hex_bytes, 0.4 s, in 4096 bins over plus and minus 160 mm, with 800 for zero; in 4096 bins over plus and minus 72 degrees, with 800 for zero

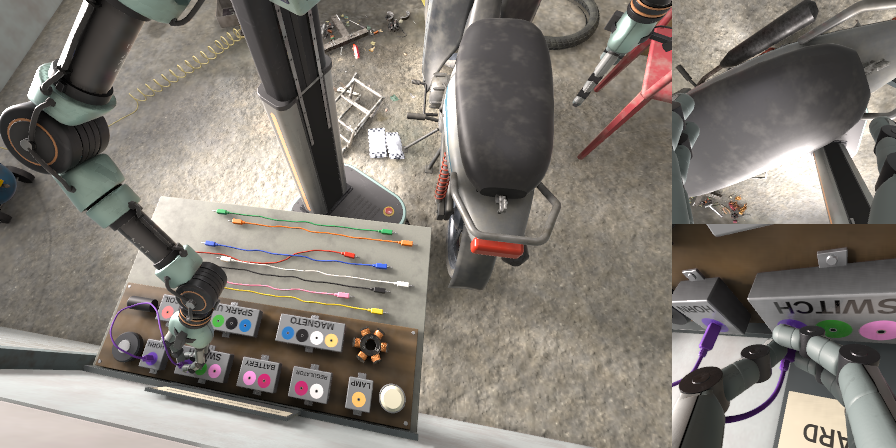R -404 777 34, -45 75 -48, 87 25 -42, 0, tips 0 -6 144, 12 0 144, -12 14 147. L 501 623 590, 0 100 0, -65 0 -76, 126, tips 0 75 145, 12 -74 147, -12 -74 147. Base. Camera 844, -9 91 40, 100 10 0

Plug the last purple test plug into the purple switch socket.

835808844800800800FFF80089079E8007977C78007947C07FF7F7802800800800000800800800800800800800800800800800800
